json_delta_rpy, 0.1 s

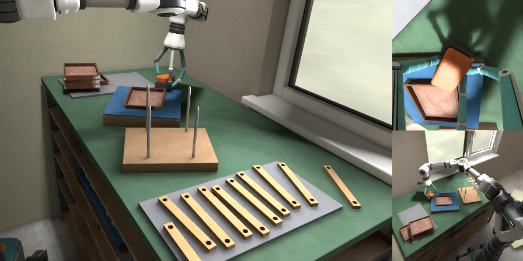R 449 -628 861, -13 13 -98, -66 -75 -1, 36, tips 0 -40 198, 5 16 194, -4 16 193. Base. Camera -809 -496 1290, 88 -18 -44, -16 -98 8

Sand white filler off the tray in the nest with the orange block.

{"arm": {"position": {"x": 1.7, "y": 9.2, "z": -1.6}, "grip": 0.12}}
